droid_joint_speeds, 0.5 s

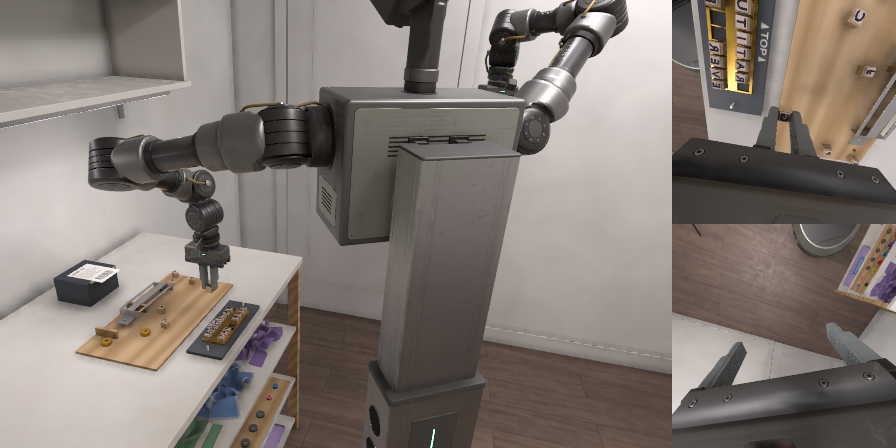R joints -18 135 23 113 -70 38 136, 419 -447 491, 0 0 -100, 0 100 0, 110. L joints 65 62 -98 111 -65 -22 102, 377 407 77, 0 0 -100, 54 84 0, 17. Torso joints 867. Base. Camera -763 423 742, 87 -29 -39, -29 -95 4

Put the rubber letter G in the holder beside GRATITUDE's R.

[0.01, 0.00, 0.00, 0.00, 0.00, 0.00, 0.00, 0.00, -0.12, -0.15, -0.07, 0.21, 0.01, -0.27, 0.37, 0.88, -0.001, 0.000, 0.000, 0.000]
